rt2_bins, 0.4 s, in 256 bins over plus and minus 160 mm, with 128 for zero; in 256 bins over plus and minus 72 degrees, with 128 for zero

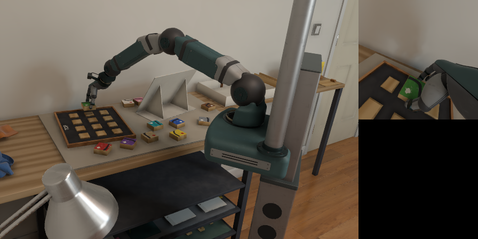R 802 -175 73, 17 30 -94, 73 -67 -9, 34, tips 15 12 124, 15 78 126, 6 45 63. Base. Camera -82 1109 708, 29 -86 -41, -93 -35 8

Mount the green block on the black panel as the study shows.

0 128 128 124 128 128 127 206 128 128 128 128 128 128 128 128 128 128 128 128
